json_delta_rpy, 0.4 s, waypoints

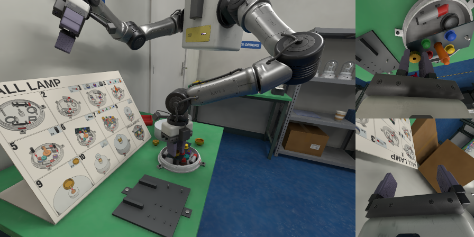R 661 185 403, 35 55 -76, -24 83 50, 94. L 388 355 72, 0 0 -100, -99 -15 0, 24. Base. Camera 654 778 380, -49 -79 -36, -86 51 7

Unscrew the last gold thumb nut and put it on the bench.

{"right": {"position": {"x": 0.0, "y": 0.1, "z": 0.0}}, "left": {"rotation": {"roll": 0.0, "pitch": 0.0, "yaw": 6.9}, "grip": 0.42}}
